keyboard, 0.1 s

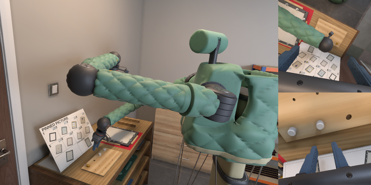R -269 717 1126, -28 96 10, -34 0 -94, 32. L -155 283 1115, 0 100 0, -15 0 -99, 110. Base. Camera 794, 2 25 97, 100 -6 0

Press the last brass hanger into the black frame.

R> a1 f2 s28 k1 l3 z3
